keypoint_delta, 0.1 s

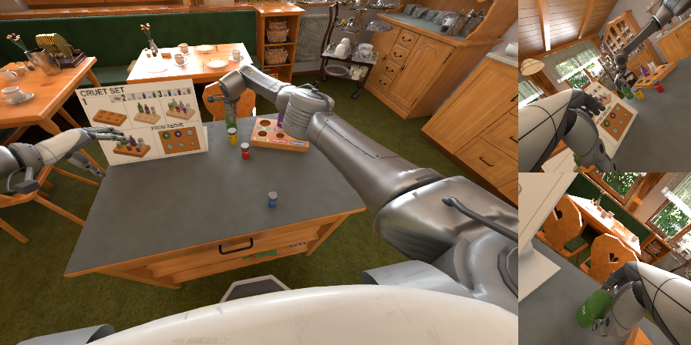R -136 494 727, 0 100 2, -23 -2 97, 47, tips 13 18 134, 25 82 135, 6 81 135, -11 76 132. L -436 379 356, 18 90 39, -38 43 -82, 104, tips 9 10 133, 25 -113 134, 6 -113 135, -11 -113 131. Base. Camera 1383, 0 79 62, 100 0 0

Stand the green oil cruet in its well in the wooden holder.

R505475501497500514505501484t500512499i500494499m500496499r500500500 L500500500t500501500i500499500r500499499 B500500500
